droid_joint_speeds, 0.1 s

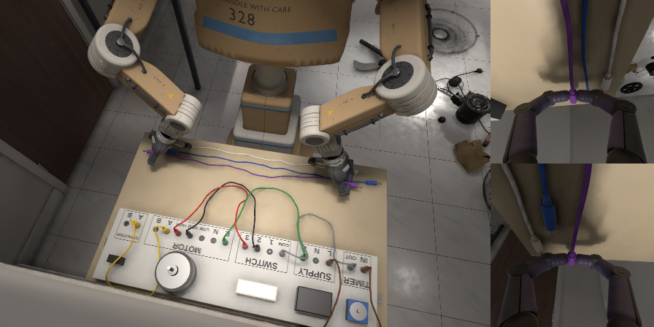R joints 87 8 -133 91 -79 -10 173, 356 -329 26, 4 -55 -84, 100 6 1, 7, tips 0 -13 130, 0 11 130. L joints 88 9 -131 95 -78 -12 171, 355 304 26, 8 49 -87, -99 15 -1, 7, tips 0 13 129, 0 -11 131. Torso joints 583. Base. Camera 764 99 890, -44 -12 -89, -20 98 -4

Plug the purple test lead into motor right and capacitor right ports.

[0.55, 0.87, 0.27, 0.88, 0.43, -0.11, -0.81, 1.00, 0.000, 0.010, -0.018, 0.000, -0.021, -0.027, 0.52, 0.87, 0.31, 0.74, 0.50, 0.06, -1.10, 1.00, 0.000, 0.000, 0.000, 0.000, 0.000, 0.000, 0.000, 0.000, 0.000, 0.00]
